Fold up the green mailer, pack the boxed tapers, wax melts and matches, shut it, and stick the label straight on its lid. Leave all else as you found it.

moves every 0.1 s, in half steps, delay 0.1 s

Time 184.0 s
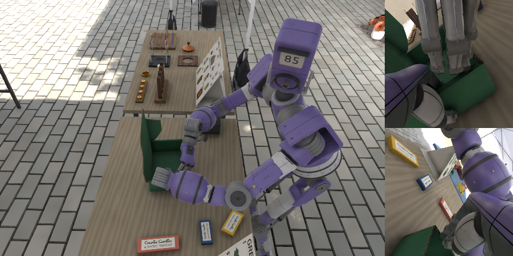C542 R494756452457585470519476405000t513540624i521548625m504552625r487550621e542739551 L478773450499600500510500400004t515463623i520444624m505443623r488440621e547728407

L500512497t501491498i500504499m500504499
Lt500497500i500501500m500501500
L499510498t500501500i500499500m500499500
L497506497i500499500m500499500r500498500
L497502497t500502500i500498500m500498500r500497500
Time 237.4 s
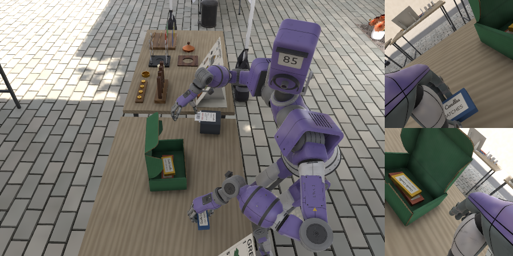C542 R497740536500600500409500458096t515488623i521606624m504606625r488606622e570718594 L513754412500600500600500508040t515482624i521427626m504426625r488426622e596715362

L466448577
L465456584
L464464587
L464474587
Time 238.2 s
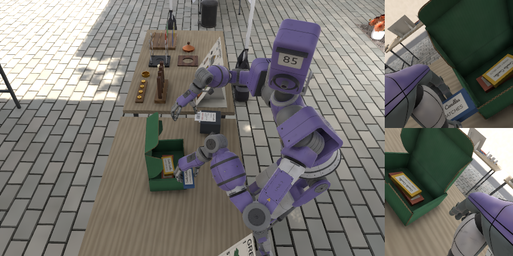C542 R497740536500600500409500458096t515488623i521606624m504606625r488606622e570718594 L499743448500600500600500508040t515482624i521427626m504426625r488426622e558728392

L457514588501498502500e448506577
L454522588e456504578
L452528582e465502573
L451538575e473502566
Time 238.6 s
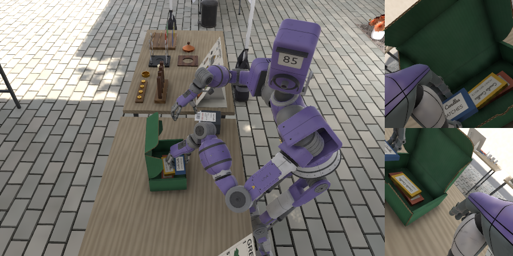C542 R497740536500600500409500458096t515488623i521606624m504606625r488606622e570718594 L489748467500600500600500509040t515482624i521427626m504426625r488426622e548729408

L447548567
L443554560
L446562550
L467554526
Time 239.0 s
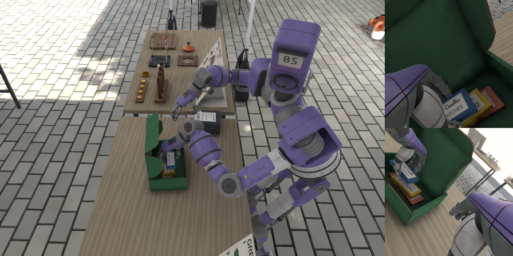C542 R497740536500600500409500458096t515488623i521606624m504606625r488606622e570718594 L478759481500600500600500509040t515482624i521427626m504426625r488426622e544729422

L488544508
L499532498
L500520497t500491499i500506499m500502500
L500512497t500497500i500502500m500501500r500501500
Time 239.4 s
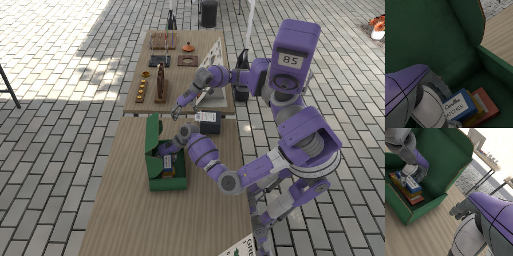C542 R497740536500600500409500457096t515488623i521606624m504606625r488606622e570718594 L476766482500600500600500508040t515482624i521427626m504426625r488426622e545732424

Lt500501500i500499500m500499500r500499500
Lt500501500r500498500
Lt500501500i500498500m500498500r500497500
Lt500502500i500497500m500497500r500497500
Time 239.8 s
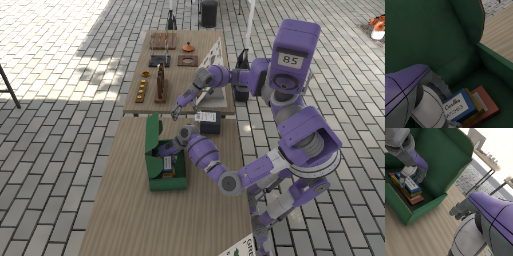C542 R497740536500600500409500458096t515488623i521606624m504606625r488606622e570718594 L476767482500600501600500508045t515484625i521425626m504424625r487424622e546732423

Lt500505500i500493500m500494500r500493500
Lt500506500i500492500m500492500r500492500
hold
hold
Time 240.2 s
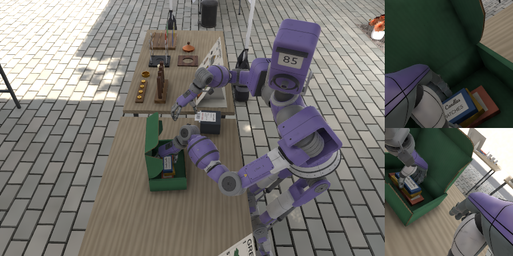C542 R497740536500600500409500458096t515488623i521606624m504606625r488606622e570718594 L476767482500600501600500508057t515489625i521417626m504417626r487416622e546732423

hold
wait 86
R475530487500492500500e484522482 L500474500
R448556474500486497500e463536463 L504448502500502500500t500499500i500501500m500501500r500501500
R425554472499482496500e444534454 L516436510498512504500
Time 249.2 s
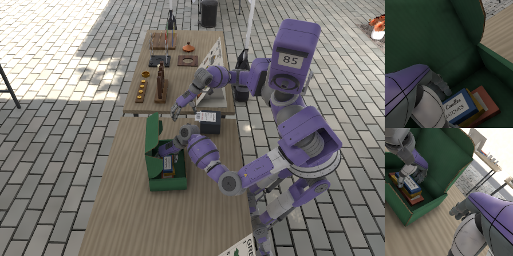C542 R492746533501600500412501453096t515488623i521606624m504606625r488606622e566722590 L477761482500600501600500508059t515490625i521416626m504416625r487416622e544730423

R411538474499478496500e430526447 L533432516498524510500
R404522475499474496500 L543426516499530511500e494484468
R398510475498472494500 L542416506499532511500
R398500472496470495500 L536412495499532511500
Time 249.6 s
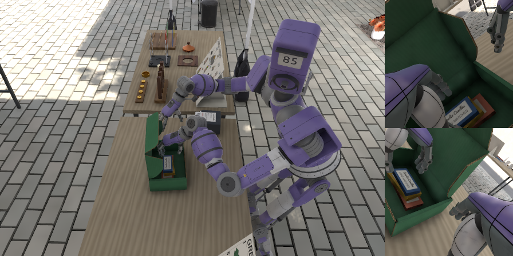C542 R471752528506600500422505437096t515488623i521606624m504606625r488606622e548725577 L484745485491600501599509488057t515489625i521417626m504417626r487416622e543727417

R400492468496468495500 L533408490499532511500
R412484466498466494500 L527406485499532511500
R425478459498464494500 L521406482498532513500
R448474453498464494500 L513412481498532513500e490456461
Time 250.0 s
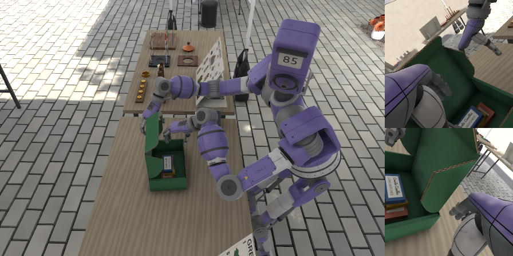C542 R452749521512599499441506420096t515488623i521606624m504606625r488606622e528717559 L490725482482598503592518465057t515489625i521417626m504417626r487417622e541720410

R471474446498464494500 L505418482499532511500
R503478436498462494500 L496426483499532511500
R527484437498466494500 L485440486499532511500
R522490462500480497500 L472456492499532511500
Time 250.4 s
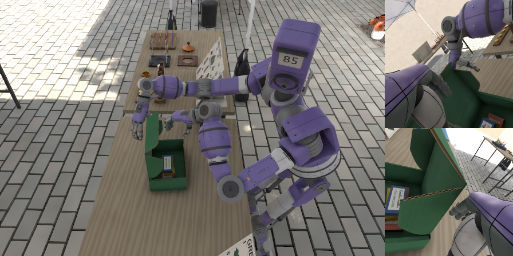C542 R451745509516599501463507407096t515488623i521606624m504606625r488606622e519708546 L490710479475597506580524446057t515489625i521417626m504417626r487417622e539712403

R508496488 L459472499501532513500
L443490507499532514500
L438506514499530514500
L458508510499518508500
